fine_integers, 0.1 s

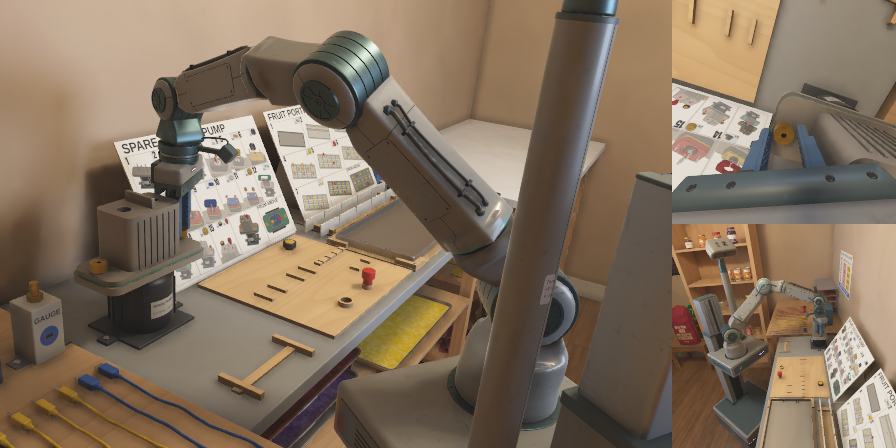R 526 364 153, 0 0 -100, -84 54 0, 32. Base. Camera -482 594 563, 82 -44 -35, -44 -89 9
52649,36429,15323,-15060,27557,-38,3206,0,0,0

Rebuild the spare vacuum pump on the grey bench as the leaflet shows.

52654,36352,15305,-15539,27291,-41,3906,12,8,1
